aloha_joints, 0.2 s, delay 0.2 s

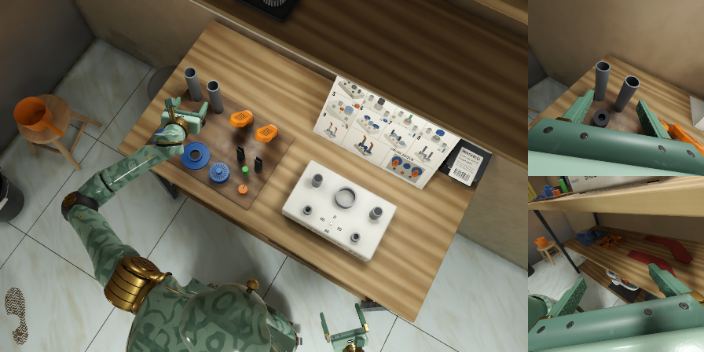R joints -25 21 4 84 132 -53 72, 287 -258 702, 68 63 -37, 70 -71 5, 110. L joints 26 63 -24 109 38 -68 -103, 572 462 1015, 81 27 -52, 32 -95 1, 76. Torso joints 354. Base. Camera 144 -47 2266, 26 15 -95, 51 -86 0
[0.460, 1.105, -0.415, 1.900, 0.662, -1.188, -1.805, 0.69, -0.444, 0.359, 0.062, 1.468, 2.298, -0.920, 1.251, 1.00, 0.354, 0.000, 0.000, 0.000]

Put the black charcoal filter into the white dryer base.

[0.265, 0.817, -0.159, 1.770, 0.486, -1.098, -2.058, 0.69, -0.443, 0.359, 0.062, 1.465, 2.299, -0.921, 1.251, 1.00, 0.354, 0.000, 0.000, 0.000]
